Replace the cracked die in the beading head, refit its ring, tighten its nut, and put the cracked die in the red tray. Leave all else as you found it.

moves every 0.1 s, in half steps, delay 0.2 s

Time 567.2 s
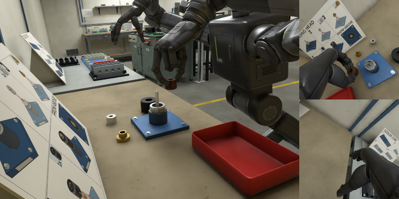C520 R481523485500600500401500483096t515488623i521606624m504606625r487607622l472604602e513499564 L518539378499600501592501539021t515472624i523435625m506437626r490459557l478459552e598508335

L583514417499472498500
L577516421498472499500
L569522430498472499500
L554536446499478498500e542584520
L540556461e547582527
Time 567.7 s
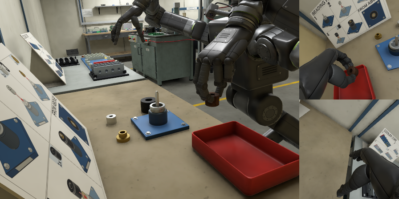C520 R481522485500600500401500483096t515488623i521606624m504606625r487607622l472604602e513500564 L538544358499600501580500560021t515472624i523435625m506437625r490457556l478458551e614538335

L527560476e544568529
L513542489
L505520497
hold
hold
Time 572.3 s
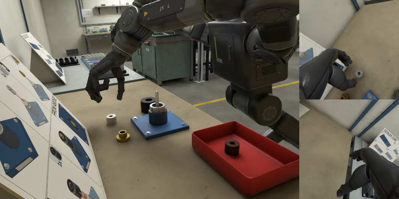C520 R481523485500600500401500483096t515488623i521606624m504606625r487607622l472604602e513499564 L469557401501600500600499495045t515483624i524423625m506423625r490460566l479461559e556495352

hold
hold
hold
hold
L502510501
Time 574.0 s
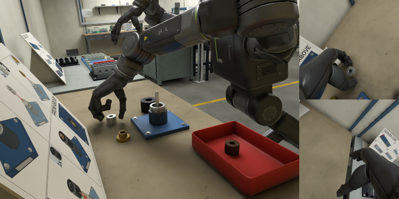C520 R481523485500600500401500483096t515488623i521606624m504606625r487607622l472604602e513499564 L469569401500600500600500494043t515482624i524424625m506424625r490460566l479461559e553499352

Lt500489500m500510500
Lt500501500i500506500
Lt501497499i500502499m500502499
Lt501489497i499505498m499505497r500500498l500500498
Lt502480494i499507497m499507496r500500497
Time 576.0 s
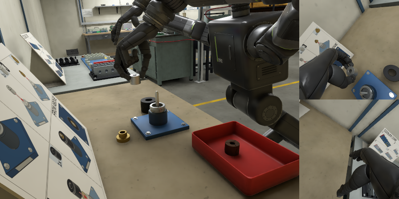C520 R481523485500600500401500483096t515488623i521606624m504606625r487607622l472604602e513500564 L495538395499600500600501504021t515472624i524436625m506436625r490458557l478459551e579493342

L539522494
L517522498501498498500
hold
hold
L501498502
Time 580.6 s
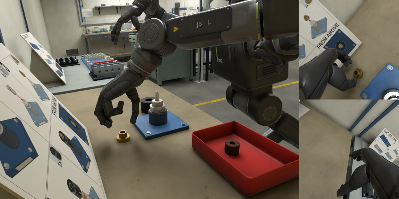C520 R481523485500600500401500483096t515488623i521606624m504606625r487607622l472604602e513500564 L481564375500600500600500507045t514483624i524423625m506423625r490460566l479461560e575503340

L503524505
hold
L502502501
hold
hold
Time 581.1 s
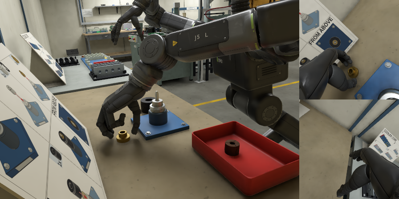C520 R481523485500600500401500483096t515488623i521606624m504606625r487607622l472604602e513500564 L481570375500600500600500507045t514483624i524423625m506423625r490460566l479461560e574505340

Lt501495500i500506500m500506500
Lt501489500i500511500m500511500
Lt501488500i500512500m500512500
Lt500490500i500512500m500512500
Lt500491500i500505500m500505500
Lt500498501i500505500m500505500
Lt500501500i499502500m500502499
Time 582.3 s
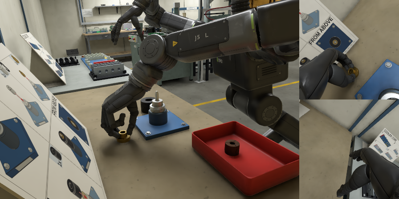C520 R481523485500600500401500483096t515488623i521606624m504606625r487607622l472604602e513500564 L481570375500600500600500507014t515469624i524441625m506440625r490460564l479461558e574505340

L501482502m500508497l500500498
L501460502r500500497l500500498e504498499
L503432503
L505408504r499500497l500499498
L515394512498502499500t501485495i498508497l500499498
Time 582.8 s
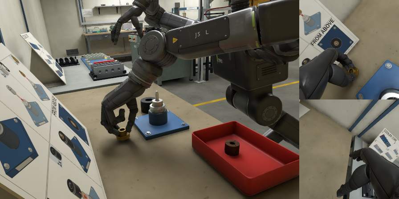C520 R481523485500600500401500483096t515488623i521606624m504606625r487607622l472604602e513499564 L481565375500600500600500507013t515468624i524441625m506440625r491460560l479460554e575504340

L532394525r500499498
L554410539l500499498
L571434552
L581460559r499499499e533494494
L581480559e527504493
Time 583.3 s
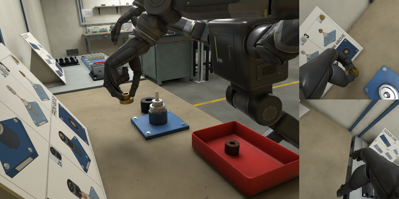C520 R481523485500600500401500483096t515488623i521606624m504606625r487607622l472604602e513499564 L489541381500600500600500506013t515468624i524441625m506440625r490459557l478459551e582497340

L568502547e521508493
L544524530r500498499
L521528516
L508516508
L503502503
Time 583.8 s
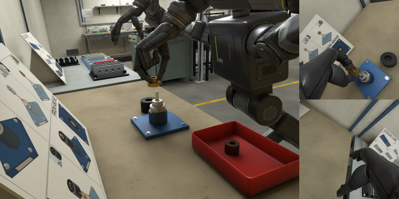C520 R481523485500600500401500483096t515488623i521606624m504606625r487607622l472604602e513500564 L504541392500600499600500506013t515468624i524441625m506440625r490457556l478458551e586498339

hold
hold
L501510502
L503524503
L503528503
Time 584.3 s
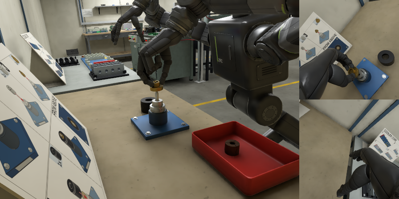C520 R481523485500600500401500483096t515488623i521606624m504606625r487607622l472604602e513499564 L505543392500600500600500506013t515468624i524441625m506440625r490457556l478459551e586499339

L504524501
L502520501
L501518502
L501510502
hold
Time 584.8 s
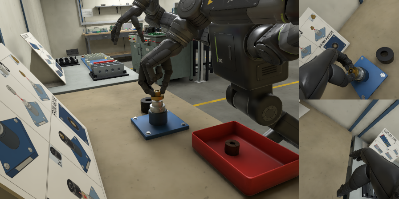C520 R481523485500600500401500483096t515488623i521606624m504606625r487607622l472604602e513499564 L505550392500600500600500506013t515468624i524441625m506440625r490457556l478459551e586501338

hold
L502498501500498500500t500488496i499505498m499506497
Lt500496499i500502499m500502499
L501498502500498500500t500501500i500499500m500499500
L501492502t500501500i500499500m501498500
L501476502500498500500t500502500i500498500m500498500
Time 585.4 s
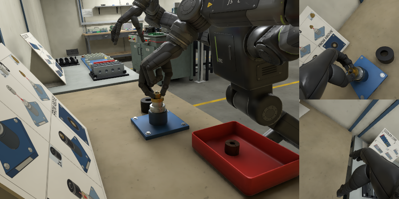C520 R481523485500600500401500483096t515488623i521606624m504606625r487607622l472604602e513499564 L505550392500600500600500507014t515469624i524441625m506440625r490457556l478459551e586501338

L501456504t500502500i500498500m500498500
L500450515500496500500t500505500i500493500m500493500r500501501l500501501
L495454532t500511500i500488500m500488500r500501502
L488474559500496500500t500515500i500483500m500484500r500502506l500501504e455454529
L482494580500496500500t500518500i500482500m500483500r500501504l501501504e435446542
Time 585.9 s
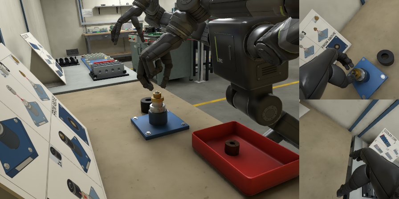C520 R481523485500600500401500483096t515488623i521606624m504606625r487607622l472604602e513499564 L505542394500600500600500509024t515474624i524435625m506434625r490457556l478459551e584495340

L481514594500494500500t500518500i500482500m500483500r500501507l501501506e421446553
L483530595499494502500t500511500r500501505e417452560
L487554579499494502500r500502503l500501504e421474555
L491568558500496500500r500500502l500500502e430492545
L495566532r500500501e447508527
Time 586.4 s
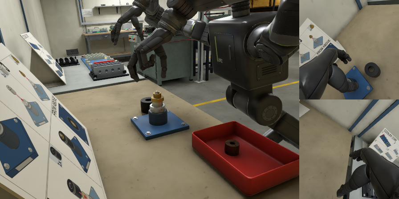C520 R481523486500600500401500484096t515488623i521606624m504606625r487607622l472604602e513499564 L500545415500600499599500514071t515497624i524410625m507411625r490460565l479461558e565483354

L498550514502498501500
L501532504
L502518501
L502506501
hold
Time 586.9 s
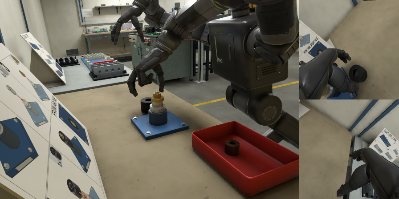C520 R481523485500600500401500483096t515488623i521606624m504606625r487607622l472604602e513499564 L498559421500600500599500516072t515497624i524410625m507410625r490460566l478461559e557485357

hold
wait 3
L502496499
hold
hold
hold
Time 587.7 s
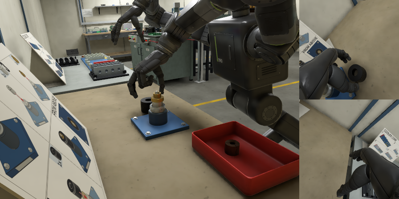C520 R481523486500600500401500483096t515488623i521606624m504606625r487607622l472604602e513499564 L499559421500600500599500516072t515497624i524410625m507410625r490460566l478461559e557485357

L502512501
L502524501
L502536501
L501538502
L501534502
L501524502
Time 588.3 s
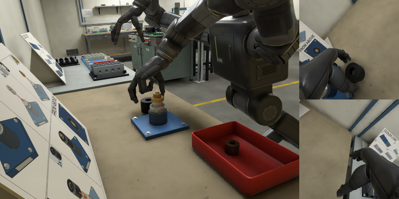C520 R481523485500600500401500483096t515488623i521606624m504606625r487607622l472604602e513499564 L498566421500600500599500516072t515497624i524410625m507410625r490460566l478461559e554488358

L502512501
hold
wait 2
Lt500493500i500506500m500506500
Lt500488500i500512500m500511500
Lt500487500i500513500m500512500
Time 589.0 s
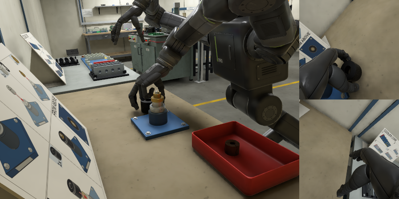C520 R481523486500600500401500483096t515488623i521606624m504606625r487607622l472604602e513499564 L498569421500600500599500516072t515497624i524410625m507410625r490460566l478461559e552489358

Lt500488500i500512500m500512500
Lt500499500i500503500m500504500
Lt501487498i499506499m500506498r500500499l501500499
Lt502470494i498513498m499513496r500500497l501500497
Lt504458488i498519496m499519494
L502496501t503460488r500500497
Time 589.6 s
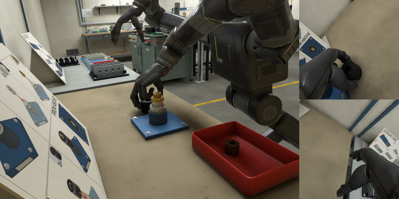C520 R481523486500600500401500483096t515488623i521606624m504606625r487607622l472604602e513499564 L498569421500600500599500516050t515486624i524422625m507421625r490460565l479461559e552489358

L500494500t504458486i498522495m500522493r500500497l500500498
L500484500499492502500l501500498
L502466501499478502500r500500497l501499498e495492511
L502440501500460500500r500500497l500499498e491486518
L502416499500440500500e487472532
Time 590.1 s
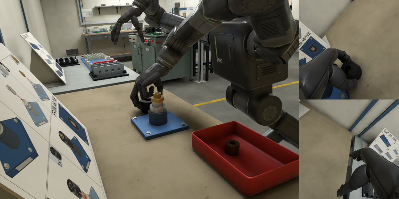C520 R481523485500600500401500483096t515488623i521606624m504606625r487607622l472604602e513499564 L498568421500600500598500520047t515484624i525422625m506421625r490460561l479461555e552488359

L503402490500424500500r500499497l500500498e485468539
L508400477498412499500e475498524
L512412458498406499500l500499498e470522512
L515430436501404498500e489510503
L518448418501408498500r499499499e518476501
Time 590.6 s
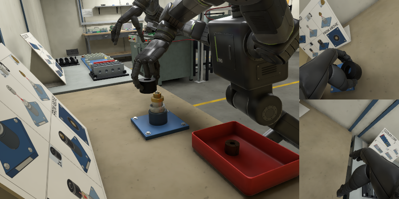C520 R481523486500600500401500484096t515488623i521606624m504606625r487607622l472604602e513499564 L499546418500600500568500573047t515484624i525423625m506421625r490459557l479460552e547486365

L523464407498414499500e541452501
L522482413498424499500e540458498
L517496428498432499500r500498499e523480498
L511510453498446499500e509486505
L507520475500462500500e499490510
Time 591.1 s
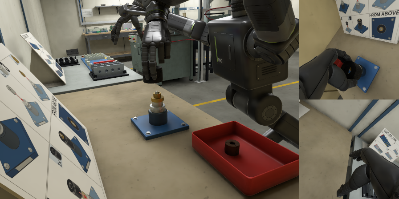C520 R481522486500600500401500483096t515488623i521606624m504606625r487607622l472604602e513499564 L504538397500600500500500600047t515484624i525422625m506421625r490458556l478459551e554479364

L505516491500478500500
hold
L502498499
hold
hold
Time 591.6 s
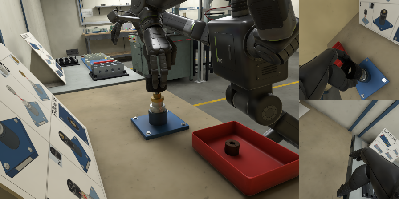C520 R481523485500600500401500483096t515488623i521606624m504606625r487607622l472604602e513499565 L505542392501600500476500597047t515484624i525423625m506421625r490457556l478459551e554478365

L501510502
L503524503
L503534503
L504534501
L502532501
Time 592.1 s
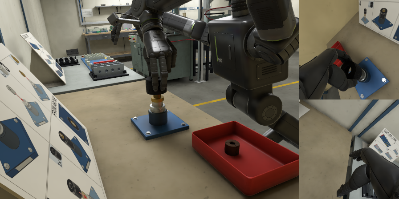C520 R481523486500600500401500483096t515488623i521606624m504606625r487607622l472604602e513499565 L505545392501600500476500597047t515484624i525423625m506421625r490457556l478459551e553479365

L502526501
L502520501
L504516501
L502508501
hold
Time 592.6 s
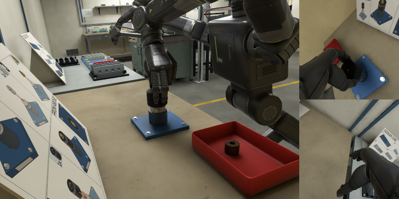C520 R481523485500600500401500483096t515488623i521606624m504606625r487607622l472604602e513499565 L505553392501600500476500597047t515484624i525423625m506421625r490457556l478459551e551482365

L502496501
hold
hold
L502496501498514499500e502506492
L502498501498534499500
L502498501499554502500i496523495
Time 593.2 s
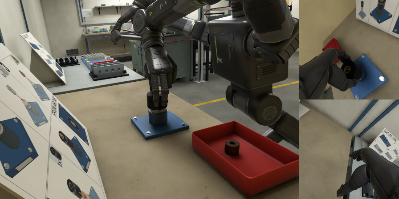C520 R481523485500600500401500483096t515488623i521606624m504606625r487607622l472604602e513499565 L505554393501600500477500597047t515484624i525422625m506421625r490457556l478459551e551482364

L502498501499570502500
L502498499500588500500e550514452
L502498499498602499500
L502498499500606500500
L504498499500610500500e589558425
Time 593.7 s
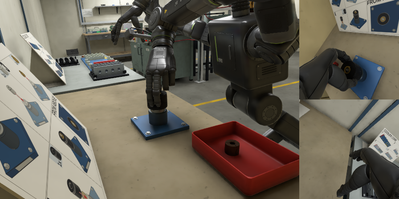C520 R481523486500600500401500483096t515488623i521606624m504606625r487607622l472604602e513499565 L505554393500600500536500593047t516484624i524422625m506422625r490457556l478459551e561485354

L502498499500610500500
L502498499499608502500
L502498499499602502500
L502498499500598500500
L501498498500594500500
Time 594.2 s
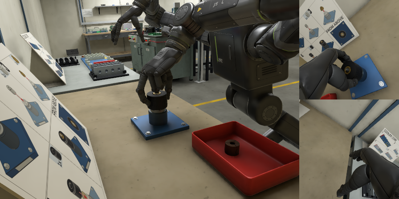C520 R481523485500600500401500483096t515488623i521606624m504606625r487607622l472604602e513499565 L505554392500600499597500524047t517484625i524422625m506422625r490457556l478459551e583501338

L501498498502592501500t501459486e529542485
L501498498502590501500
L501498498502590501500
L501498498502590501500
L499498498502594499500e455502506
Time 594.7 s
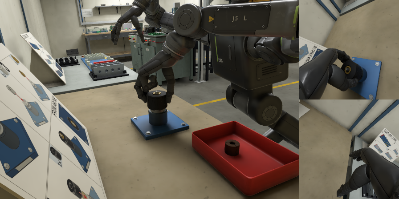C520 R481523485500600500401500483096t515488623i521606624m504606625r487607622l472604602e513499564 L505554392500600499584500445047t517484624i524422626m506422625r490457556l478459551e589509335

L499498498501600498500t499459486
L499498498501604498500
L498498499501608498500
L498498499502610499500
L498498499502608499500
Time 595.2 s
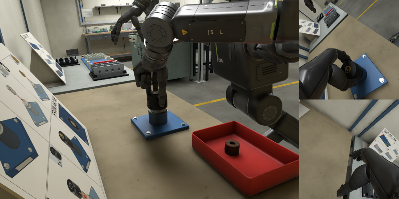C520 R481523486500600500401500483096t515488623i521606624m504606625r487607622l472604602e513499564 L505554392500600499512499401047t516484624i524422626m506421625r490457556l478459551e573507339

L498498499500608500500e411476553
L498498501498608499500e415464562
L498498501498608499500
L499498504499608498500e438466562
L499498504499610498500
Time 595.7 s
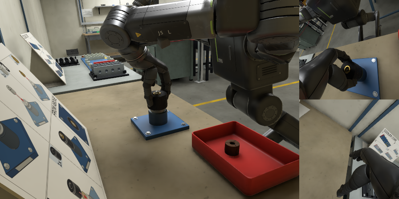C520 R481522485500600500401500483096t515488623i521606624m504606625r487607622l472604602e513499564 L505555392499600500425500434047t515484624i524422626m506421625r490457556l478459551e552501352

L499498504498608499500
L501498504500594500500
L501498504500574500500e485482525
L501498502499544498500
L501498502498518499500
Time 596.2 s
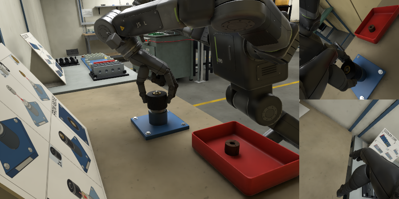C520 R481523485500600500401500483096t515488623i521606624m504606625r487607622l472604602e513499564 L505555392500600501401500516047t514484624i524422626m506421625r490457556l478459551e544496361

hold
hold
L502496501
hold
hold
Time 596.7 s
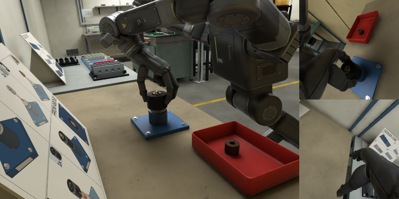C520 R481523485500600500401500483096t515488623i521606624m504606625r487607622l472604602e513499564 L505555392500600500404500529047t513484624i524422626m506421625r490457556l478459551e544495362

hold
Lt503461488i498522495m500522494
L501498502500498500500t501481497i499511499m500511498
L501500504500496500500t500501500i500499500m500501500
L501500504500490500500m500499500
L501500502500482500500t500501500i499498500m500499500
L501500502500462500500t500501500i499498500m500498500
L502498501500440500500t500503500i499498500m500497500
L502498501500416500500t501509499i500492499m500491499r500501502l501502502
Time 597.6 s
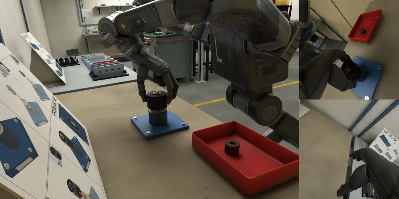C520 R481523485500600500401500483096t515488623i521606624m504606625r487607622l472604602e513499564 L505555392500600500402501520053t513486624i524419626m506419626r490457556l478459551e544495362

L502496499502398501500t501507500m500493500r500502506l500502505
L502498499502390501500i500495500m500497500r500502504l501502505
L502498499500386500500t501500500i500501500m500502500r500503504
L504498501500386500500t501499500r500501505
L504496501499388502500l500500502
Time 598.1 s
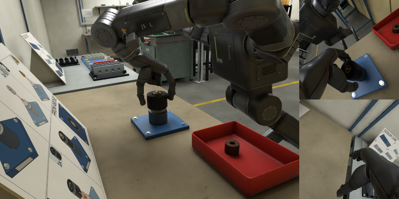C520 R481523485500600500401500483096t515488623i521606624m504606625r487607622l472604602e513499565 L504555393500600500419500442068t514494624i524411625m506411626r490459560l479461556e554497353

L502496501501390502500
L502496501501388502500r500500502l500500502
L502498501500388500500l500500502
L504498501500388500500r500500501
L503498503499396502500
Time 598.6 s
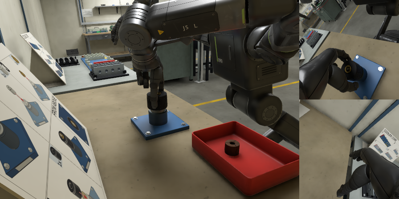C520 R481523485500600500401500483096t515488623i521606624m504606625r487607622l472604602e513499564 L504555392500600500505500400065t515493624i524413625m506413625r490460565l479461558e576498341

L503496505501402502500
L501496504501410502500
L501496502499418502500e532432527
L501496502500424500500
L503496503500428500500
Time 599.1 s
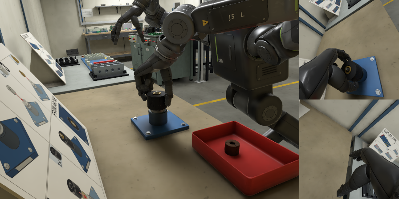C520 R481523485500600500401500483096t515488623i521606624m504606625r487607622l472604602e513499564 L504555392500600500580501440065t515493624i524413625m506413625r490460566l478461559e591490342

L503498503500430500500
L501498502500430500500e482420568
L501498502500426500500e472466534
L501498502500416500500e456502509
L500498500500404500500e435514503
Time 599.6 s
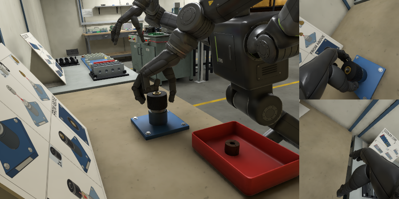C520 R481523486500600500401500483096t515488623i521606624m504606625r487607622l472604602e513499564 L505555393500600500600500499065t515493624i524413625m506413625r490460566l478461559e588470356

L500498500500396500500e414516512
L499496502499390502500e398522518
L501496502500388500500e391534520
L501498502501388498500e395544521
L502500501501388498500e410530536
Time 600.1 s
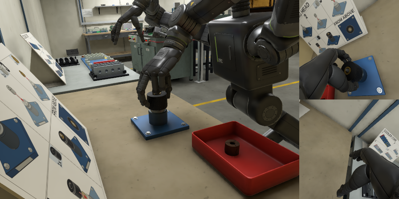C520 R481522485500600500401500483096t515488623i521606624m504606625r487607622l472604602e513499564 L504554392499600500565501576065t515493624i524413625m506413625r490460566l478461559e567475359

L504500501501390498500e424520542
L503498503501408498500e443524526
L503498503501430498500e457536507
L504500499501460498500
L502500499500486500500
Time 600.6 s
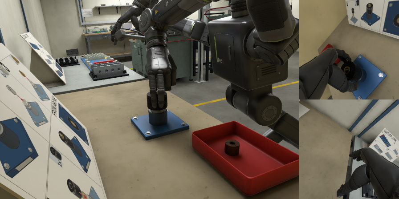C520 R481522486500600500401500483096t515488623i521606624m504606625r487607622l472604602e513499564 L504554393500600500480500598065t515493624i524413625m506413625r490460566l478461559e550483365

hold
hold
hold
L502498501500502500500t500494500i500506500m500506500
L502498501500504500500t500488500i500512500m500511500
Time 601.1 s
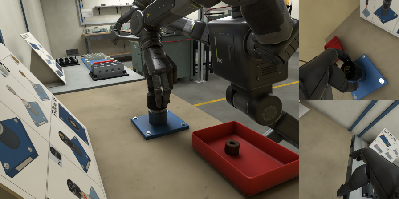C520 R481523486500600500401500483096t515488623i521606624m504606625r487607622l472604602e513499564 L505554393500600500469501595065t515493624i524413625m506413625r490460566l478461559e549484365

L502498501500510500500t500488500i500513500m500512500
L502498499500520500500t500489500i500511500m500511500
L502498501502540501500t500493500i499503500m500503499e515506481
L502498501502560501500t501476496i499510499m500509497r500500497l501499498
L502498501500584500500t503461489i498517496m499516494
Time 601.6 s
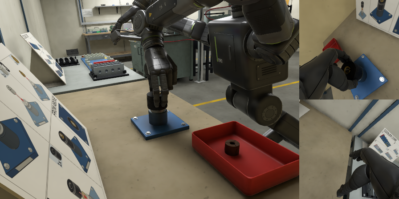C520 R481523485500600500401500483096t515488623i521606624m504606625r487607622l472604602e513499564 L505554392501600500484500599050t515487625i524422626m506422626r490460566l478461559e551484363

L502498501499602502500t503459487i498520496m499519494r500500497l501499497e558516447
L502498501499610502500t504457486i498522495m499521493r500500497
L502498499500612500500t504458486i498523495r500500497l500500498
L502498499500612500500r500500497l500500498e592560428
L501498498500612500500r500500497l500500498
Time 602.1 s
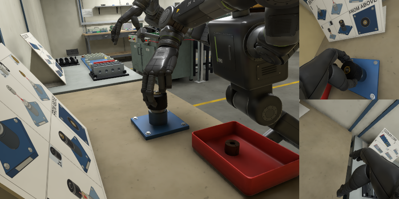C520 R481522486500600500401500483096t515488623i521606624m504606625r487607622l472604602e513499564 L505555393500600500565500576048t516485625i524422626m505422625r490460562l479460556e567489349

L501498498500608500500
L500498500500604500500t502458486r500499497l500499498
L500498500501598502500
L500498500501594502500e541552480
L500498500502590501500r499499499l500499498
